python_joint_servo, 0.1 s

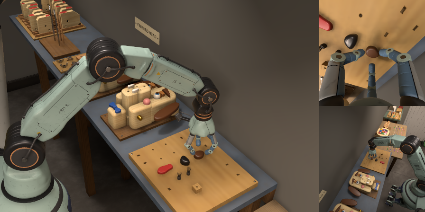R joints 11 32 83 2 57 -20, 544 -105 40, 0 0 -100, 99 14 0, 41, tips 0 -28 146, 25 14 146, -25 14 147. Torso joints 275. Base. Camera -16 -933 957, 35 73 -59, 91 -42 2
arm.servo_j([0.188, 0.552, 1.448, 0.029, 1.003, -0.347])
arm.gripper.move(0.041)
arm.move_thumb(0.000, -0.028, 0.146)
arm.move_index(0.025, 0.014, 0.146)
arm.move_middle(-0.025, 0.014, 0.147)
torso.move(0.275)
base.move(0.000, 0.000, 0.000)

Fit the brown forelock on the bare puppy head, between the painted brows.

arm.servo_j([0.189, 0.573, 1.459, 0.034, 0.976, -0.352])
arm.gripper.move(0.040)
arm.move_thumb(0.000, -0.026, 0.146)
arm.move_index(0.022, 0.013, 0.146)
arm.move_middle(-0.023, 0.013, 0.147)
